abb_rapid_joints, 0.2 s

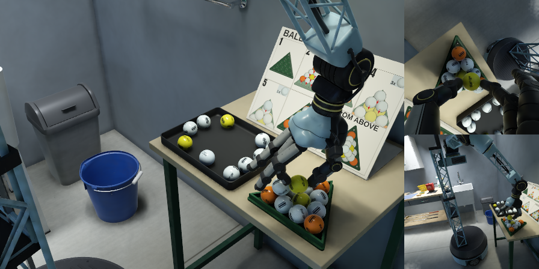R joints 86 88 36 81 -65 48 -151, 358 -571 115, -13 15 -98, -63 75 19, 36, tips 0 -31 176, 30 95 176, 0 28 178, -30 103 174. Torso joints 915. Camera -353 -852 736, 66 51 -56, 59 -80 -3
MoveAbsJ [86.1,87.5,36.4,80.8,-65.2,47.6,-150.9], vmax, fine, tool0;
g_MoveTo 35.6;
Set_thumb [0.0,-30.7,175.8];
Set_index [30.3,94.6,176.2];
Set_middle [0.0,28.2,177.8];
Set_ring [-30.3,102.8,173.5];
Set_torso [915.3];

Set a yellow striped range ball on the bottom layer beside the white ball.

MoveAbsJ [85.5,89.2,35.6,79.2,-65.5,46.7,-151.2], vmax, fine, tool0;
g_MoveTo 21.0;
Set_thumb [0.0,-23.5,173.9];
Set_index [30.3,94.2,176.3];
Set_middle [0.0,16.8,174.8];
Set_ring [-30.3,108.7,169.7];
